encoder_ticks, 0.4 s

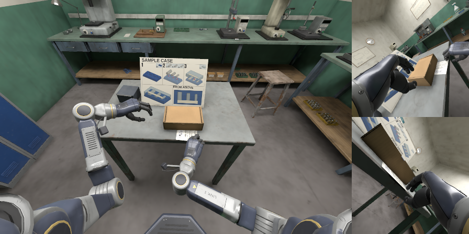R joints 39 18 -105 89 -68 -87 80, 482 -92 5, 63 -43 -65, 69 -5 72, 20, tips 15 29 125, 23 64 126, 6 64 125, -10 41 66, -21 39 59. L joints 15 31 9 91 67 -95 -59, 530 158 152, 29 -49 -82, -42 71 -57, 30, tips 15 -25 124, 24 -69 125, 6 -69 125, -10 -41 66, -21 -39 59. Torso joints 552. Base. Camera 113 3 594, 69 2 -73, 3 -100 0
2486,2255,859,3066,1275,1060,2954,20,15,29,125,23,64,126,6,64,125,-10,41,66,-21,39,59,2214,2396,2152,3086,2805,967,1381,30,15,-25,124,24,-69,125,6,-69,125,-10,-41,66,-21,-39,59,552,0,0,2048

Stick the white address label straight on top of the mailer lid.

2447,2258,914,3055,1281,1077,2946,21,15,29,125,23,64,126,6,65,125,-10,41,66,-21,39,59,2214,2396,2152,3086,2805,968,1381,30,15,-24,124,23,-70,125,6,-69,125,-10,-41,66,-21,-39,60,552,0,0,2048
